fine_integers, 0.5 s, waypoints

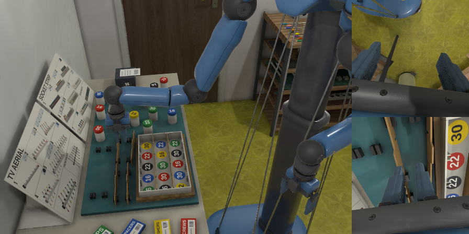R 486 -440 103, 0 1 -100, -87 50 1, 21. L 170 211 117, 0 0 -100, 5 100 0, 94. Base. Camera 885 564 1042, -44 -65 -62, -81 58 -3
48605,-43994,10325,-15716,27172,137,2121,16954,21054,11689,-838,-31371,21,9400,0,0,0

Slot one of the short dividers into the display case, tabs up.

50050,-46086,10331,-15685,27126,66,2121,16993,21040,11711,-697,-31412,64,9400,-20,-1,-1
